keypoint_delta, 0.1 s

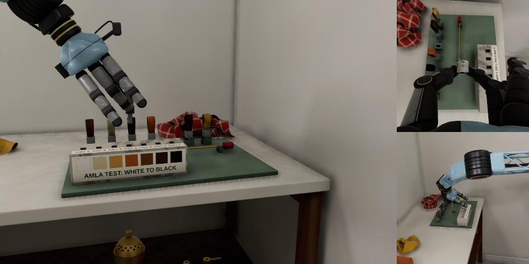R -166 99 748, 58 80 16, 26 1 -97, 12, tips 0 -21 175, 30 104 172, 0 15 177, -30 108 170. Camera 246, 0 22 98, 100 0 0

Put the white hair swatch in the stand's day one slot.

R470501454503501485497500508t500512495i500495503m500480491r500495503
